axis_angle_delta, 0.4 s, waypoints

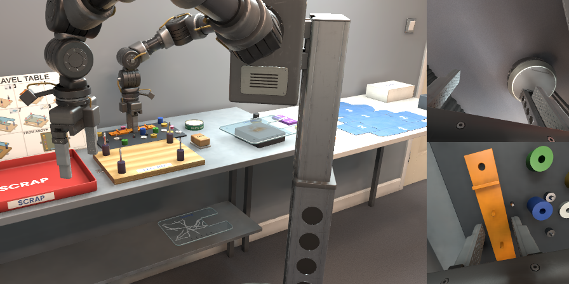R 587 -335 871, 0 0 -100, -68 73 0, 42. L 396 494 1102, 0 0 -100, 0 -100 0, 110. Base. Camera 7 1233 1453, 14 -92 -36, -99 -16 2

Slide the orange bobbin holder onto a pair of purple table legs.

right position: 0.0 0.0 0.0; rotation: 0.05 -0.87 -0.49 0.1; gripper: 2.4
left position: 0.0 0.0 0.0
base: 0.0 0.0 0.0
